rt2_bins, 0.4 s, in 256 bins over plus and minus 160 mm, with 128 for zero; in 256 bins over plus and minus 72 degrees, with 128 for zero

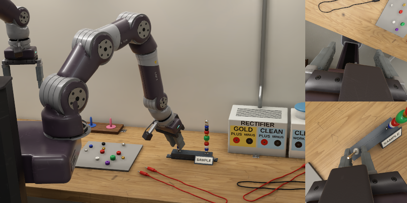R 421 -502 58, 37 -32 -87, -65 -76 0, 25. L 351 -4 316, 0 0 -100, 0 -100 0, 94. Base. Camera -1230 -461 823, 94 2 -34, 1 -100 -3

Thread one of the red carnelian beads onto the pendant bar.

0 128 128 131 128 128 128 187 128 128 128 128 128 128 0 128 128 128
